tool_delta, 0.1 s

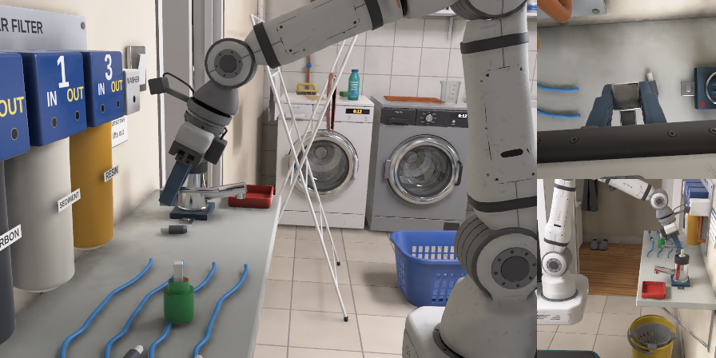R -147 227 767, -42 91 2, 4 0 100, 30. Camera 311, 1 25 97, 100 -3 0

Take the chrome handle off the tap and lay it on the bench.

R489462528502500499470
